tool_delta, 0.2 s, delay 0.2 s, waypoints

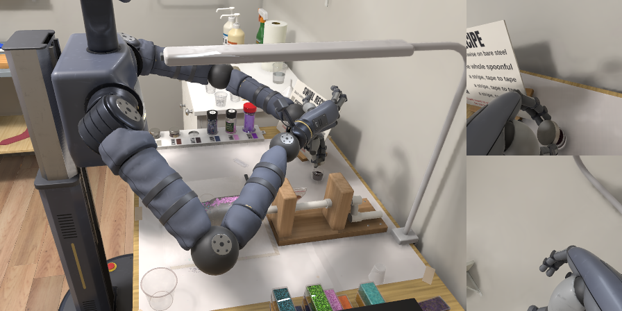R 254 447 970, 12 -2 99, 92 -37 -12, 55, tips 15 12 124, 24 82 126, 6 82 126, -10 40 66, -22 39 60. L 311 740 1084, 22 95 -21, -49 -8 -87, 34, tips 15 -21 124, 24 -70 125, 7 -70 125, -10 -43 56, -22 -42 51. Base. Camera 811, 2 56 83, 100 -3 0

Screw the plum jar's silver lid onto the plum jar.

R501500499500501501501t500499500i501500500m500500500l500500500 L495499515499500499486t502484497i499508498m500508498r500500500l501501501 B501500500
